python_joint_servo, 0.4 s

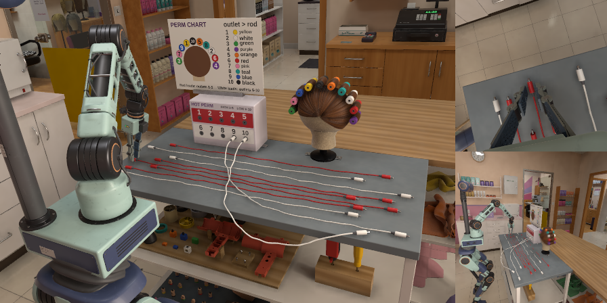R joints -25 44 4 93 18 38 -76, 505 325 30, -1 26 -96, 100 -1 -1, 22. Torso joints 317. Base. Camera -585 -711 702, 79 43 -43, 45 -89 -8
arm.servo_j([-0.441, 0.759, 0.062, 1.623, 0.322, 0.666, -1.327])
arm.gripper.move(0.022)
torso.move(0.317)
base.move(0.000, 0.000, 0.000)

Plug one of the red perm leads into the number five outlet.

arm.servo_j([-0.438, 0.779, 0.066, 1.622, 0.323, 0.646, -1.331])
